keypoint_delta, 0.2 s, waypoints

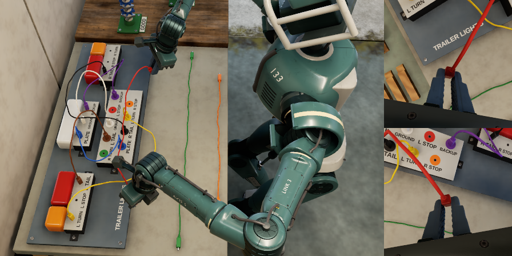R -124 1020 938, -35 94 7, -41 -22 88, 12. L -152 1047 474, -29 96 4, 68 18 72, 12. Base. Camera 1214, 0 83 57, 100 0 0

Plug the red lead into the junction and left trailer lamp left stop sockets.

R489506478473489493487497474 L465510502471488515489494529
